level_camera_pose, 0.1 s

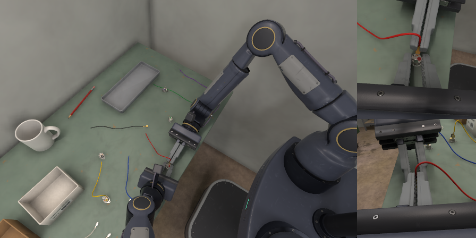R 31 665 224, -49 20 -85, -86 -1 50, 2. L 19 681 201, 30 63 72, 92 0 -38, 15. Camera 1548, 7 86 50, 100 -8 0
R508666306451520415414499550002 L505670300530563572592500462015

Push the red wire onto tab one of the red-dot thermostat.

R508667306451526417414500551000 L505670300530563572592500461000
